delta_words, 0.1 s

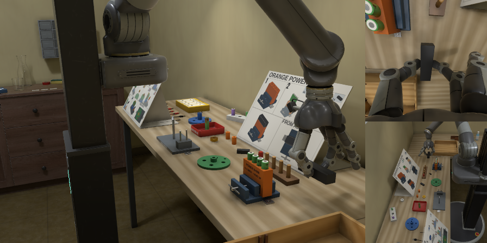R 322 353 797, 4 100 1, 93 -4 37, 22, tips 0 -23 175, 30 108 170, 0 22 177, -30 98 175. Camera 1259, -1 27 96, 100 3 0

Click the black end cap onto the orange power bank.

R left 24 up 40 away 13 tipaway 0 close 15t500527487i500500500m500458477r500499500
